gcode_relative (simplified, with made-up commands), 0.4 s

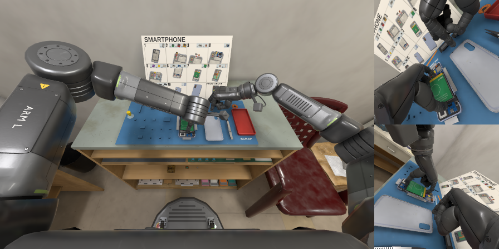R 506 -118 65, 9 33 -94, 24 91 34, 0, tips 21 45 80, 17 48 125, 6 44 75, -10 40 66, -23 39 60. L 455 -3 30, 2 19 -98, -100 -1 -2, 51, tips 15 -2 124, 15 -90 125, 7 -44 63, -10 -42 56, -22 -41 51. Base. Head 0 50. Camera 90 -2 494, 61 0 -79, 0 -100 0

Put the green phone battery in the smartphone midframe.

T2 G91 G1 X0.0 Y0.0 Z0.0 A0.0 B0.0 C0.0 S53.9
T2 M100 (thumb) -0.1 10.0 -1.0
T2 M100 (index) -0.9 -10.0 -1.0
T2 M100 (ring) 0.2 1.1 0.1
